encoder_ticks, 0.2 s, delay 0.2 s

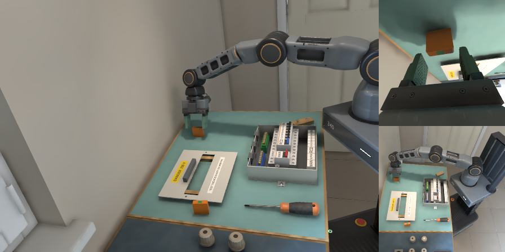R joints 40 76 40 22 69 72, 576 -347 59, 18 31 -93, -86 50 0, 60. Torso joints 547. Base. Camera 739 797 703, -10 -87 -49, -97 20 -16
2502,2916,2502,2298,2835,2862,60,547,0,0,2048

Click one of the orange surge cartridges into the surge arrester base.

2502,2928,2495,2296,2827,2863,20,547,0,0,2048
